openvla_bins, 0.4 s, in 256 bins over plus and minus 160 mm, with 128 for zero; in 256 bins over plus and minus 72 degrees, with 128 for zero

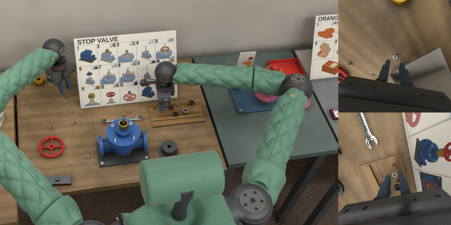R -33 -31 2079, -10 61 79, -16 -79 59, 23. L -435 -98 2057, 7 71 70, 63 -58 52, 25. Base. Camera 2437, 10 -61 -79

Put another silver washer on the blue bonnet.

127 132 133 128 128 128 53 128 128 129 128 128 128 58 128 128 128
